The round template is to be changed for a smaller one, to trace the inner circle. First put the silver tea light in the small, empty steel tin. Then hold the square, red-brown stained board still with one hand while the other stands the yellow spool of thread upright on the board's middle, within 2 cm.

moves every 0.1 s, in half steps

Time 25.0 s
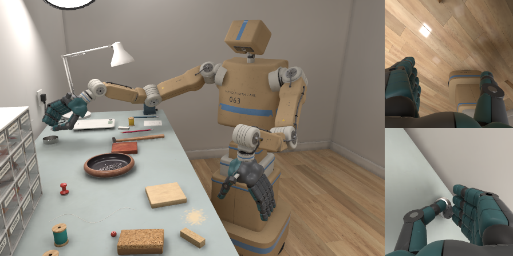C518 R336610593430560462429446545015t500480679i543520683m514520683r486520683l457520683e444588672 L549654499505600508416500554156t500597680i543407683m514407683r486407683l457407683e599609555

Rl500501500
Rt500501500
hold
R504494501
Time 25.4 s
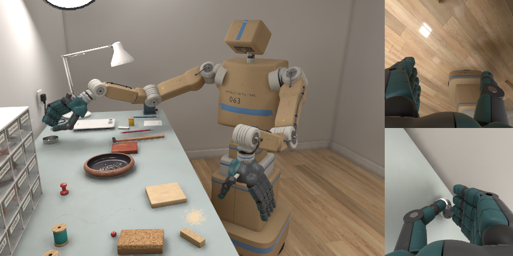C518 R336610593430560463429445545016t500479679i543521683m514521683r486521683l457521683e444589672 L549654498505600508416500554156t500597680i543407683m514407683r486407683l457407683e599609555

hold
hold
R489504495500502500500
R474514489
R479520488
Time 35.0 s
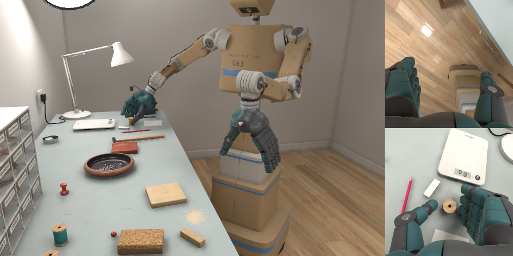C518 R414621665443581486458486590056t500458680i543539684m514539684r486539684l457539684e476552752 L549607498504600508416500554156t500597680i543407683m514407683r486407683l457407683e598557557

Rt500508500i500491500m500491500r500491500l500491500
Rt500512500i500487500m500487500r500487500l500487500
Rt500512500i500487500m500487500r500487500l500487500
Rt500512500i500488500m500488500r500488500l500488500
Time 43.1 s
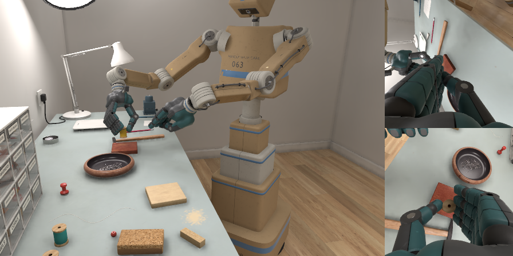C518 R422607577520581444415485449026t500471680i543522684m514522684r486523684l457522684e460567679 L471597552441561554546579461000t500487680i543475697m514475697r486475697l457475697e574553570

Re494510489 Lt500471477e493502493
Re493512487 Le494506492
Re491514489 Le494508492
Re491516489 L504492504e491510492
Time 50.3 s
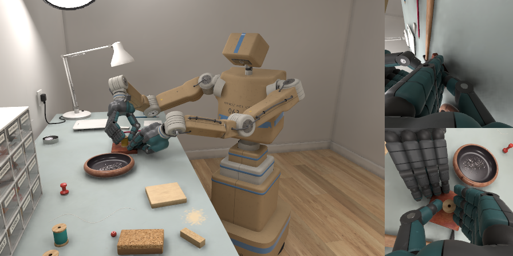C518 R424617571519581444415485450026t500471680i543522684m514522684r486523684l457522684e441604673 L445626562441560554545580460000t500487680i543476697m514476697r486476697l457476697e555599569

L507504504500500497500l500535489
Ll500536489
R503498500 Lm500509499r500509499l500537489
Ll500538488
hold
Ll500539488
Ll500540487
Ll500541487
R503498500 Ll500542486
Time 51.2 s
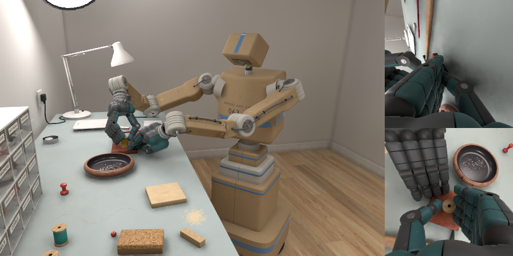C518 R424617571519581444415485450026t500471680i543522684m514522684r486523684l457522684e442605673 L445626562441560554545580460000t500487680i543476697m514476697r486476697l457476697e555599569

R503500500t500507498r500499500
Rt500503499i500498499m500497499l500498499 Ll500543486
R501500501t500499500i500501500m500501500r500501500l500501500 Ll500544485
Rt500499500 Ll500545485
Rt500498500i500502500m500502500r500502500l500502500
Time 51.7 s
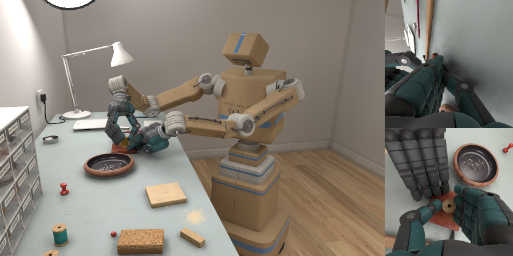C518 R424617571519581444415485450028t500469680i543524684m514524684r486524684l457524684e442605673 L445626562441560554545580460000t500487680i543476697m514476697r486476697l457476697e555599569

Rt500498500i500503500m500503500r500503500l500503500 Ll500546484
Rt500496500i500504500m500504500r500505500l500504500 Ll500547484
Rt500490500i500511500m500511500r500512500l500512500
Rt500491500i500510500m500510500l500515500 Ll500548483
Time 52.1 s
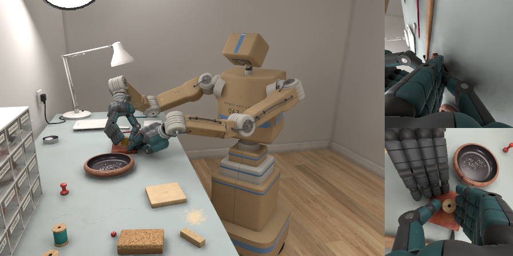C518 R424617571519581444415485450037t500466680i543529684m514529684r486529684l457529684e442605673 L445626562441560554545580460000t500487680i543477697m514476697r486476697l457477697e555599569

Rt500495500l500511500 Ll500549483
Ri500503500m500503500l500504500 Ll500549482
Rl500501500 Ll500550482
hold
Ll500551481
hold
Ll500552481
Ll500553480
hold
Ll500554480
Ll500554479
R502484504 Ll500555479
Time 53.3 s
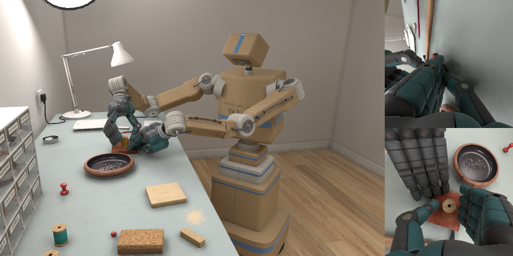C518 R424617571519581444415485450050t500461680i543537684m514537684r486537684l457537684e442605673 L445626562441560554545580460000t500487680i543477697m514477697r486477697l457477697e555599569

R500466511
R496446524
R490432540 Ll500555478
R483428556 L511494500m500507499r500507499
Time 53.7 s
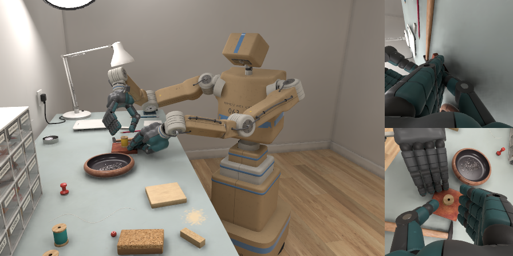C518 R422605577519581444415485450050t500461680i543537684m514537684r486537684l457537684e439598677 L445626562441560554545580460000t500488681i543477697m514477697r486477697l457477697e555599569

R478432570t500499500i500501500m500501500 L518478493
R480442573t500493500i500506500m500506500r500506500l500506500 L529456481m500507499r500507499
R483446567t500488500i500512500m500512500r500512500l500512500 L539438471t500469477l500532491
R486454555t500483500i500516500m500516500r500516500l500516500 L550432462m500507499r500507499l500514497
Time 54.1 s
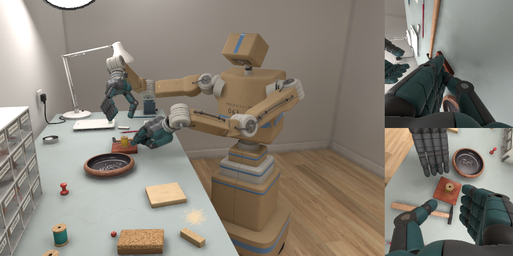C518 R417593592519580444415484450064t500455680i543544684m514544684r486544684l457544684e436584691 L451617557441561553546579460000t500488681i543478697m514478697r486478697l457478697e558599565

R486464547t500484500i500515500m500515500r500515500l500515500 L557432455m500508499r500508499l500509498
R492478531 L554436455l500509498
R499490513 L549442461l500509498
L542452468m500509499r500509499
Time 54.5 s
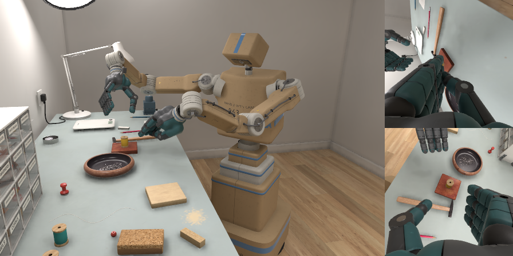C518 R415590597519580444415485450088t500442680i543556684m514556684r486556684l457556684e437578698 L462604547441561553546579460000t500487680i543476697m514476697r486476697l457476697e563595557

L536462474
L524472484
hold
hold
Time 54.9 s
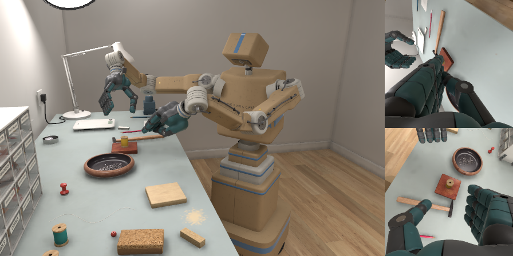C518 R415590597519581444415485450089t500441680i543556684m514556684r486556684l457556684e437578697 L465600544442561554546579460000t500487680i543476697m514476697r486476697l457476697e566592554

hold
R503496503
hold
R504496504 L506496503
L507494504
L507494504
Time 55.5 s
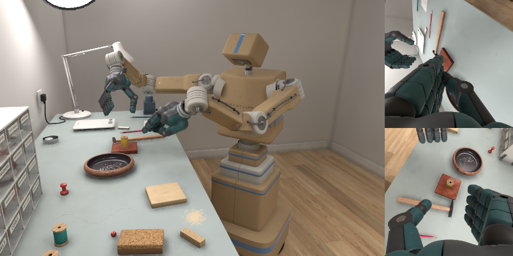C518 R415590597519581444415485450089t500441680i543556684m514556684r486556684l457556684e437578698 L465600544442561554546579460000t500487680i543476697m514476697r486476697l457476697e566593554

hold
hold
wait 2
R504496504 L506496503
hold
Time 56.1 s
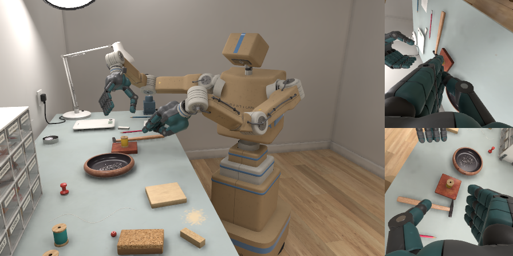C518 R415590597519581444415485450089t500441680i543556684m514556684r486556684l457556684e437577698 L466600544442561554546579460000t500487680i543476697m514476697r486476697l457476697e566593554

hold
hold
hold
hold
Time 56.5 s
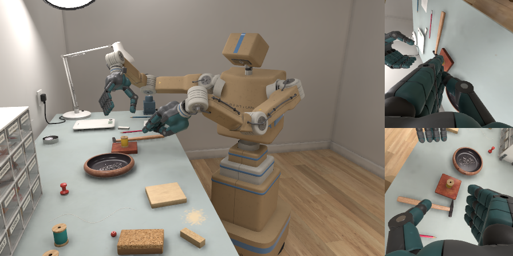C518 R415590597519581444415485450089t500441680i543556684m514556684r486556684l457556684e437577698 L466600544442561554546579460000t500487680i543476697m514476697r486476697l457476697e566593554

hold
hold
hold
hold
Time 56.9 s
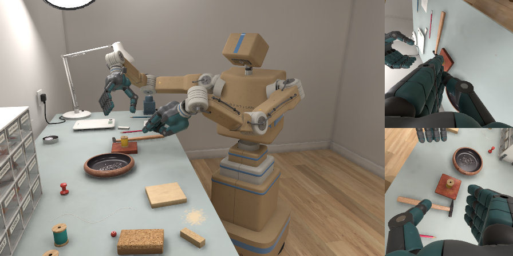C518 R415590597519581444415485450089t500441680i543556684m514556684r486556684l457556684e437577698 L466600544442561554546579460000t500487680i543476697m514476697r486476697l457476697e566593554

done
